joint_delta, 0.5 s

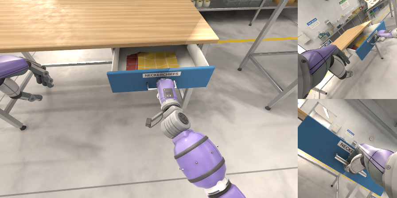R joints 39 9 -25 102 -45 -32 54, 607 -89 696, 71 0 -71, 71 0 71, 0, tips 14 42 123, 21 49 124, 5 48 122, -12 44 119. L joints 108 92 -75 135 68 -39 27, 470 253 873, 23 -11 -97, -87 42 -26, 26, tips 15 -27 124, 21 -68 125, 4 -68 125, -13 -68 122. Torso joints 275. Base. Head -5 52. Camera 199 -7 1150, 61 -5 -79, -9 -100 0

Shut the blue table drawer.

R596479510388526526496500t506535480i498480489m500495497r500498499 L500499500499500501499499t500500500i500500500m500500500r500500500 B500500500 E499500
